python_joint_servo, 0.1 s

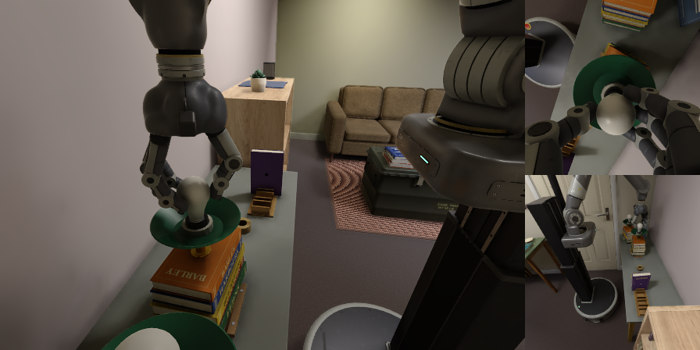R joints -28 27 -7 106 -10 55 -18, 548 197 294, 0 0 -100, 93 38 0, 47, tips 0 -32 175, 30 23 177, 0 39 178, -30 24 177. Torso joints 903. Base. Camera 385 532 510, 13 -88 -46, -99 -16 2
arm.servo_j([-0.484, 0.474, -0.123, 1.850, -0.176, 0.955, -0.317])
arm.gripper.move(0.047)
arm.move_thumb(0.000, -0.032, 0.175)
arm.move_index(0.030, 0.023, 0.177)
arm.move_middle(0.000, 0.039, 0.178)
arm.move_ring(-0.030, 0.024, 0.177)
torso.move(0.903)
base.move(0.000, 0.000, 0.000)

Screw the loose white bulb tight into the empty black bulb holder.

arm.servo_j([-0.590, 0.484, -0.251, 1.844, -0.102, 0.969, 0.082])
arm.gripper.move(0.033)
arm.move_thumb(0.000, -0.008, 0.167)
arm.move_index(0.030, 0.014, 0.174)
arm.move_middle(0.000, 0.018, 0.174)
arm.move_ring(-0.030, 0.015, 0.174)
